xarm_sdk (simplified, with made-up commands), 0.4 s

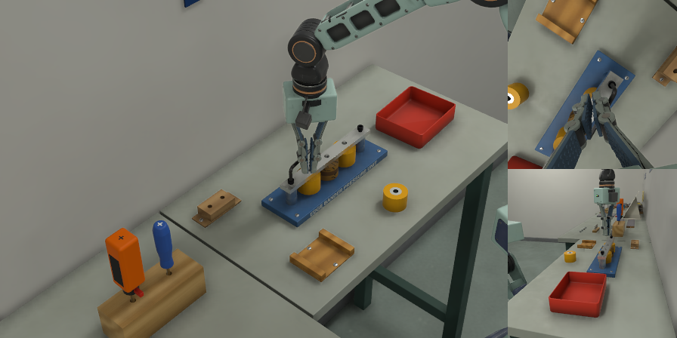R 421 362 107, 0 1 -100, 38 93 1, 4. Base. Camera -704 1002 1199, 69 -32 -65, -45 -89 -4
arm.set_servo_cartesian([421.2, 362.1, 107.1, 179.5, -0.1, 157.8])
arm.set_gripper_position(25)
base.move(0.0, 0.0, 0.0)

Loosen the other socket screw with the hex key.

arm.set_servo_cartesian([457.3, 420.7, 107.0, 179.7, -0.1, 157.8])
arm.set_gripper_position(43)
base.move(0.0, 0.1, 0.0)
